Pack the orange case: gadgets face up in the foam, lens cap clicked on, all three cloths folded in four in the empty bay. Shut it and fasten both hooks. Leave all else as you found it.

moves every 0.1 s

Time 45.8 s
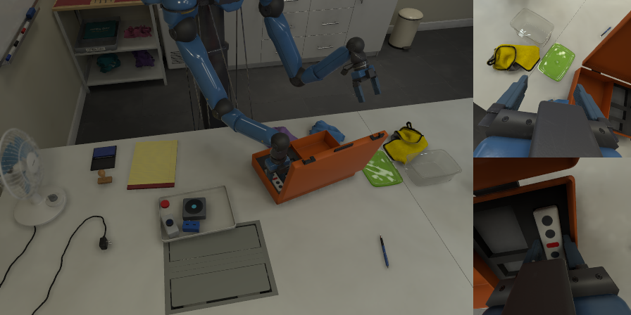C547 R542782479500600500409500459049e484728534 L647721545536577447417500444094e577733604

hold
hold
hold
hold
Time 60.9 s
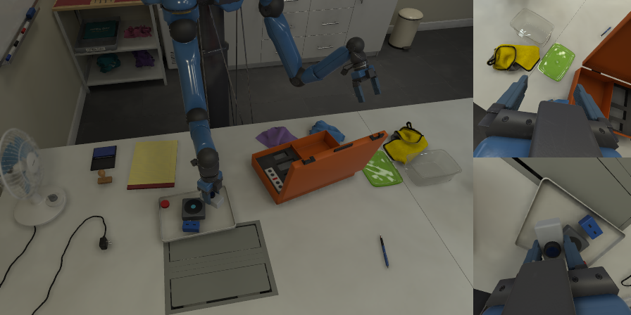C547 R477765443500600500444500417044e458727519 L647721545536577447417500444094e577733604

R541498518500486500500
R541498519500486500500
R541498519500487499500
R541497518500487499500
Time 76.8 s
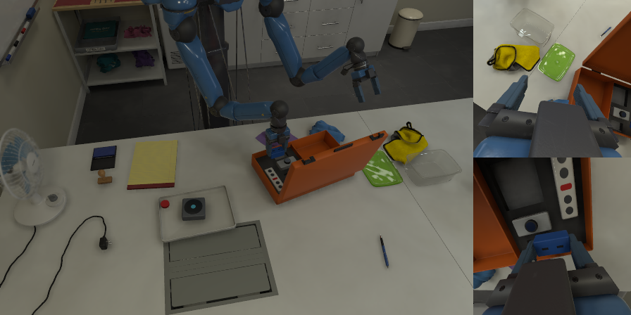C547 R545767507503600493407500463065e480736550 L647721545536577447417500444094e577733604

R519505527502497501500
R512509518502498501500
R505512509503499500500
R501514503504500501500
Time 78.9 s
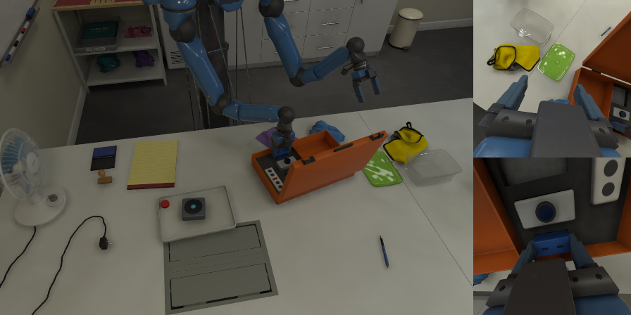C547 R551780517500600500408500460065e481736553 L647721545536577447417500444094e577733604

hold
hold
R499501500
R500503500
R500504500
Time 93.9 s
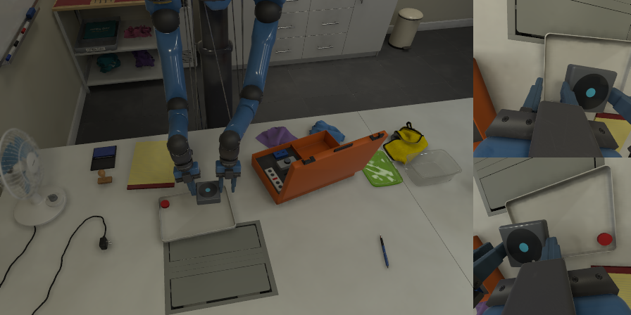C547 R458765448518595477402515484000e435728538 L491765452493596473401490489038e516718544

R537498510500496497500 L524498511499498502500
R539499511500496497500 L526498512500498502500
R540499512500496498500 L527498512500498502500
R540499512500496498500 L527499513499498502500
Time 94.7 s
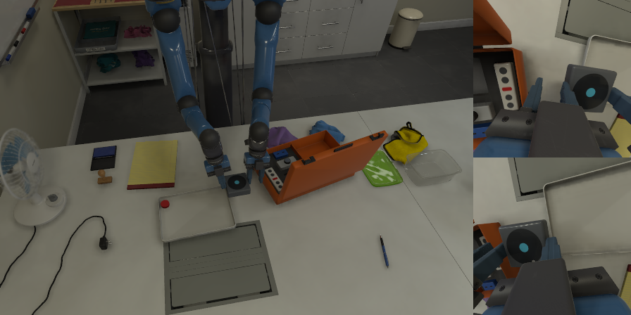C547 R488765456520596478404515475000e446727541 L520765463496596473402490481038e529728556

R544498513500496497500 L531498514499498502500
R544498513500495498500 L530498513499497502500
R544498513500495498500 L531499513499497502500
R544498513501496497500 L531499513499498502500
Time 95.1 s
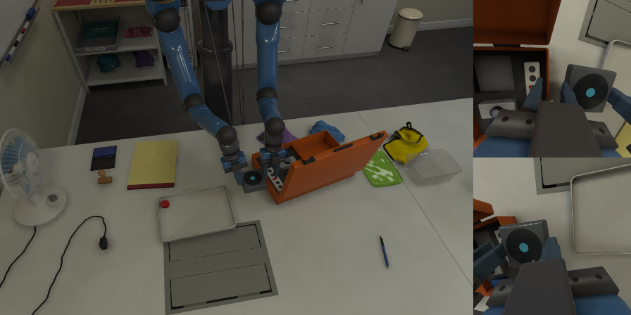C547 R502765461521595479405514471000e453725541 L534765469497596472403490477038e535732562

R543498513501496497500 L530498513499498502500
R543498513500496498500 L530499513500498502500
R542498513500496498500 L530499512499498501500
R541498513501496497500 L528499512499498501500
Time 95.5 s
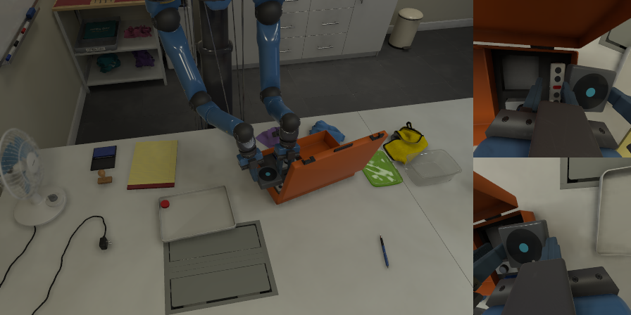C547 R520765466522595480407514467000e460722541 L551765476498596472405490472038e539733567

R541498513501496497500 L527499512499498502500
R540498512500496497500 L527498510499498502500
R538497512500496498500 L526498510499498502500
R536497512501496498500 L523499510499498502500
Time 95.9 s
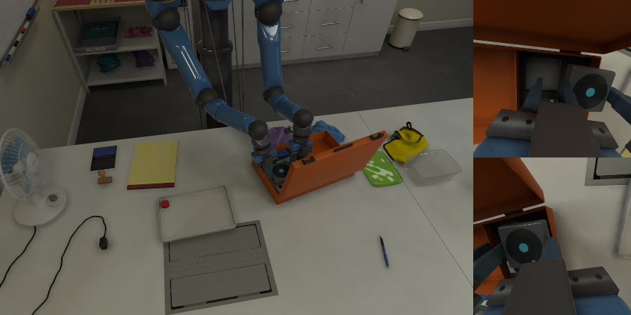C547 R535765470523595481408515462000e468718540 L566765481499596472406490468038e543734570

R535497512501496497500 L522500510499498501500
R533497511 L520499508
R531498510500497498500 L518499507499499502500
R529498510500497498500 L516499507499499502500
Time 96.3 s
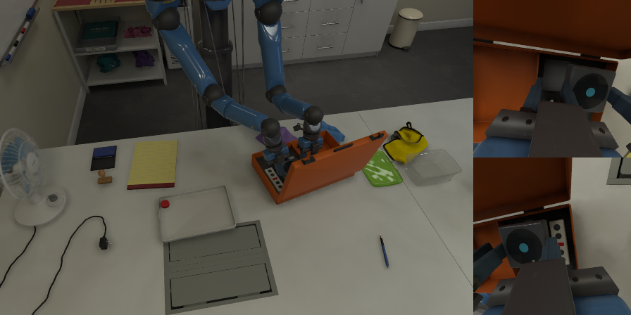C547 R547765473524596482410515459000e475712539 L577765485500596472407490464038e547734571

R527497509501497497500 L514499506500499502500
R524497509501497497500 L512499505
R521497508 L509499504499500501500
R515497506 L503499502499500501500
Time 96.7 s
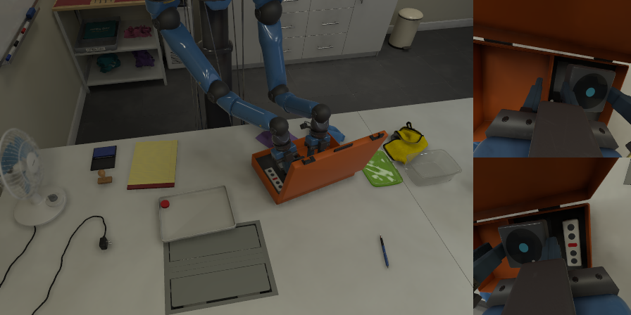C547 R554765476524596483411515457000e480707538 L584765488501596473408490463038e549734572

hold
hold
R506497503 L494500498
R506498503
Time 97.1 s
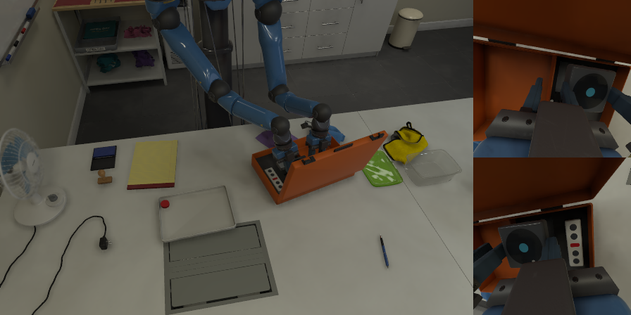C547 R555765476524595483411515457000e480707538 L585765489501596472408490462038e549734572

R506503503e501505501 L495505498e500505500
R506511504e501513501 L495513498e500514500
R506517504e501519501 L495519498e500520500
R507518503e501520501 L494520498e500521500
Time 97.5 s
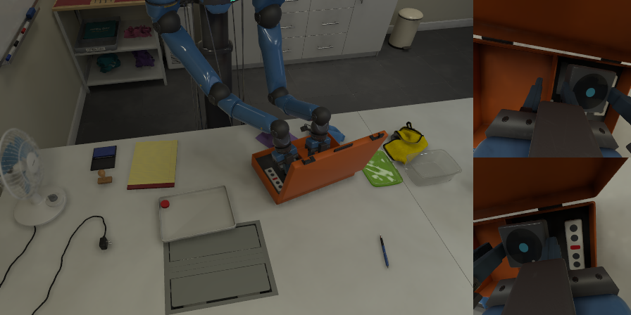C547 R555770476524595483411515457000e480712538 L585770489501596472408490462038e549739572

R507514503e501518500 L494516498e500518500
R506506503e501510501 L494508499e500511500
hold
hold
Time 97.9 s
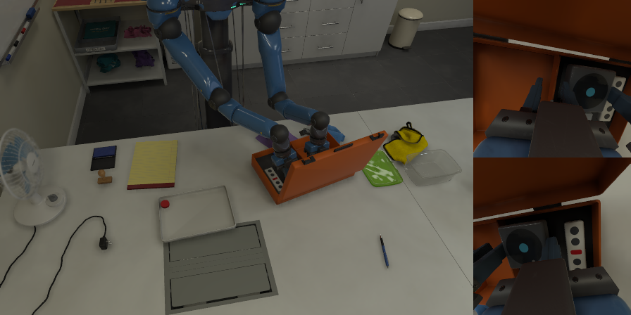C547 R555775476524595483411515457000e480717538 L585775489501596472408491462038e549744572

L495500498
hold
hold
hold
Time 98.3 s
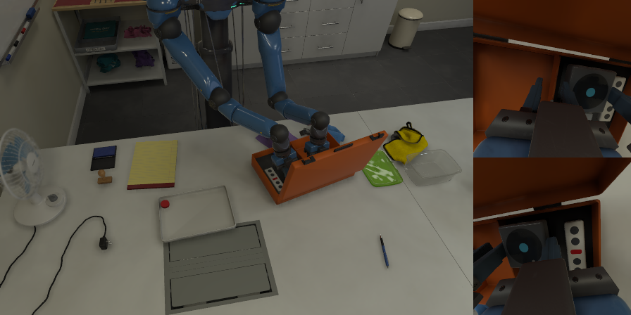C547 R555775476524595483411515457000e480717538 L585775489501596472408490462038e549744572

hold
R506499504 L494501499
R506501504 L494503499
R507502504 L495504498
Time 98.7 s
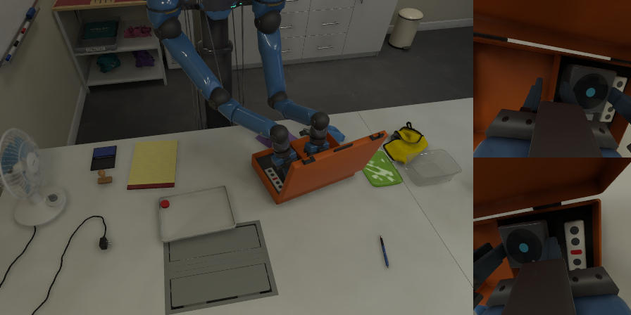C547 R555776476524595483411515457000e480717538 L585776489501596472408491462038e549744572

R507502504 L495505498
R507501503 L495505498
R506501503 L494504499
R506501504 L494503499
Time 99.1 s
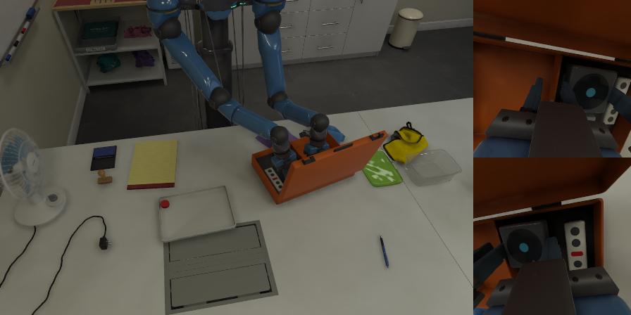C547 R555778476524595483411515457000e481717538 L585778489501596473408491462038e549745573

R506502504 L494503498
R507501503 L495503498
R507501503 L495503498
R506500503 L495502498
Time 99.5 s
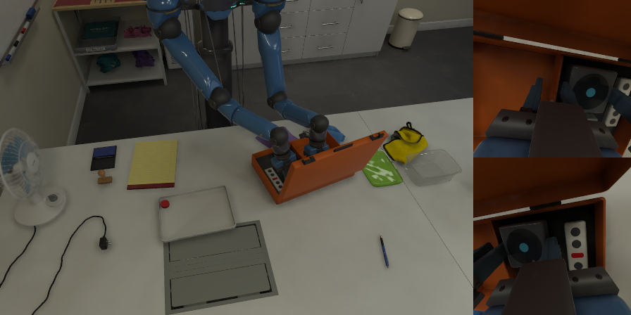C547 R555779476524595483411515457000e481717538 L585780489501596472408491462038e549745573

R506500504 L494502498
hold
hold
hold
R507500503 L495501498
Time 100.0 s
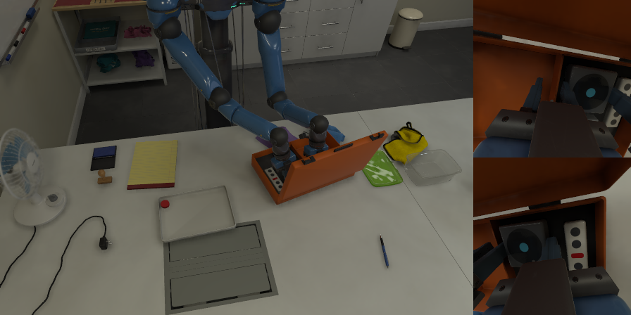C547 R555780476524595483411515457000e481717538 L585780489502596472408491462038e548745573

R507501503 L495503498
R506501503 L495503498
R506501503 L494502498
L494501499
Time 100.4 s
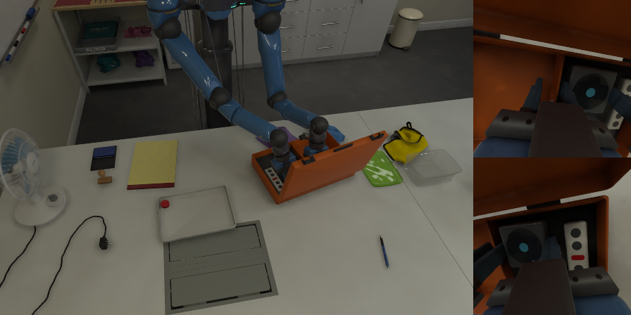C547 R555781476524595483411515457000e481716538 L585782489501596473408491462038e548745574

hold
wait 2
L496499498
R504498503 L497499499
R503498502 L498499500
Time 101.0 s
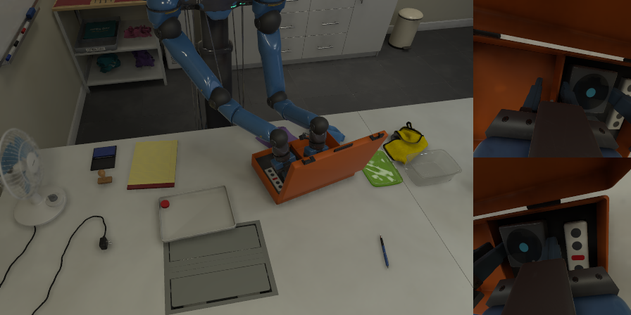C547 R555781476525595483411515457000e481717538 L585782489501596472408490462039e548745574

R502498501 L498499500
R501498501 L499499500
R500498500 L500499501
R500498500 L500499501
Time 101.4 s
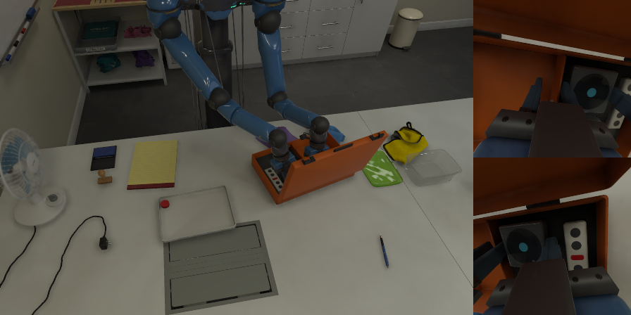C547 R555781476526595483411516457000e480717538 L586782489500596472408490463040e549745574

R499497500 L500498501
R498491502 L500491502
R497484503 L500483504
R496479504 L500479505
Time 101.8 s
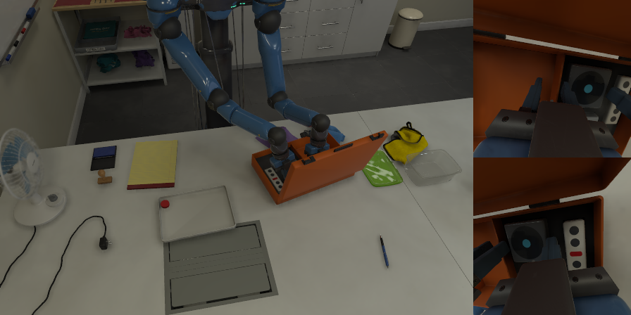C547 R554777476526595484412517456000e479719539 L586778490500596472408489463040e549745574

R496477504 L500477506
R496479504 L500478506
R497482503 L500481504
R498489501 L500489502
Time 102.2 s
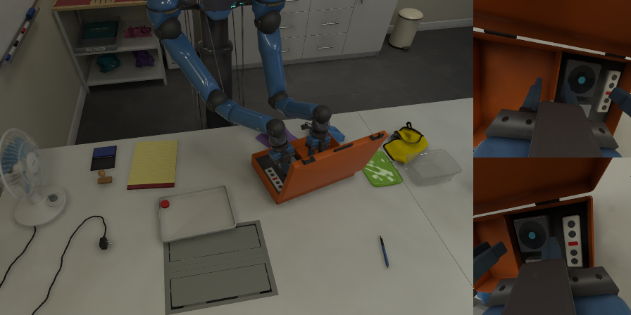C547 R553768478527595483412517456000e477721540 L586769492500596471408489463040e550744573

hold
hold
hold
R490499497500503501508 L502499506499501499505
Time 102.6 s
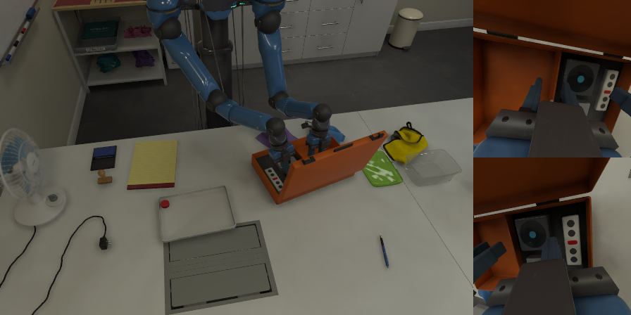C547 R552767478526595483411517457000e477721540 L586768493500596472408489463040e550744573

R478499494501508502511 L505497513498503498511
R465499490502513503500 L508495520496504498500
R456499487502516504516 L511494525495505497516
R452499486502518505500 L512494528495506496500
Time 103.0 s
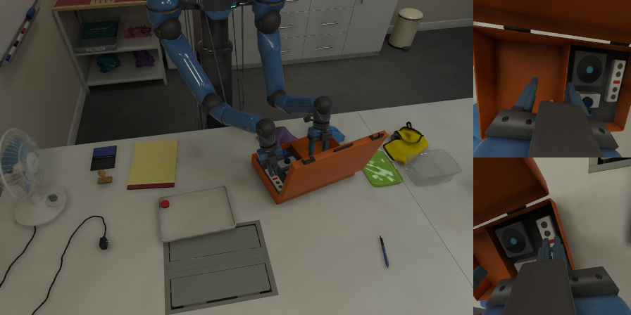C547 R535767473518597481404513477015e471725540 L590766502502594466405491470056e549747580

R451499486503519505512 L512494528495507496505
R452499486503518505500 L511494527495506496500
R453499486502518505503 L511495526496506496503
R453501488502518503500 L510496522496506497500
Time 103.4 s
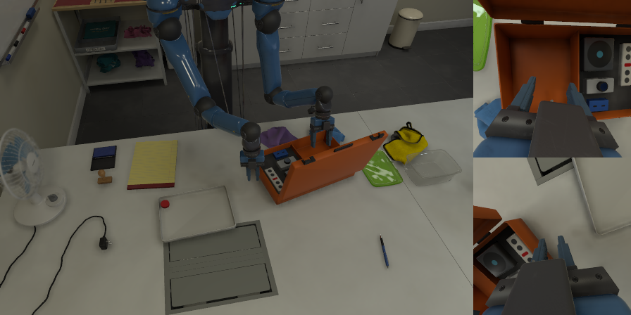C547 R514767467506598482400507505024e464729538 L595764514503591458402495481064e546749589

R454502491503518502504 L507497517496506498503
R454503492503518501500 L505498514497506498500
R455504493503518500504 L504498512497506498503
R455505494503518500500 L504498511497506499500
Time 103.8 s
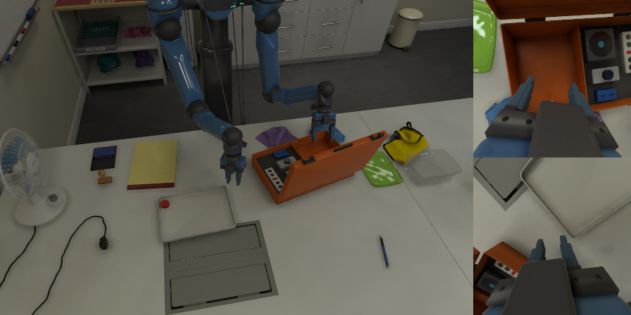C547 R494768463501599486406506533032e456732538 L597763520502588453401497490070e544750593

R455504494502519500504 L504498511497506499503
R456504494502519500500 L504499511497506499500
R456504494503518500503 L504499511497506499503
R455504493503518500500 L504498511497506499500
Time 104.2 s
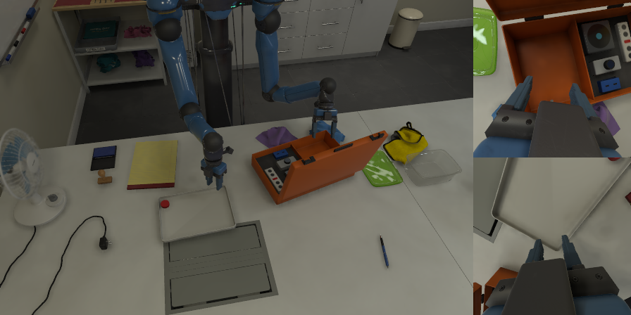C547 R474770460498599490419504559039e447735537 L599762525498586449400498500076e543750595

R456504493503518500504 L504499511496506499500
R456504494503518500500 L504499511496506499500
R456504494502518500500 L504498511497506499504
R456505494502518500500 L504498511497506499500
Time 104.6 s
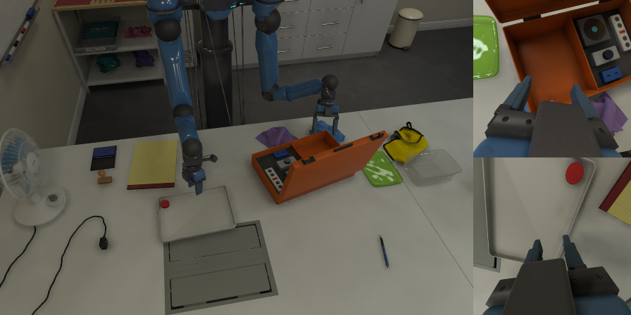C547 R454772457496600495439502579043e439735535 L601761530494583444400500510080e543750597

R456506494502518499500 L504499509498505499500
R457510493502517499500 L502500506499503500500
R459514493502516499503 L501500503
R460516494501515498500
